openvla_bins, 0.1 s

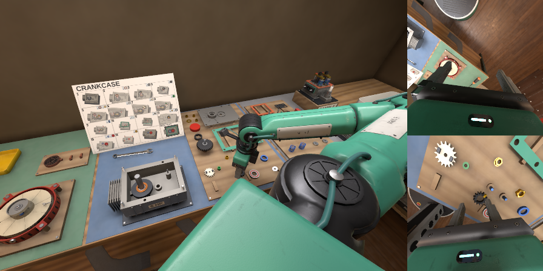R 141 131 676, 0 73 68, 47 -60 65, 50. L -519 157 78, 0 74 67, -66 51 -56, 110. Base. Head -49 42. Camera 597, 0 -74 -67

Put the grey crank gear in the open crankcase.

130 128 130 129 138 137 115 128 128 128 128 128 128 255 128 128 128 128 128
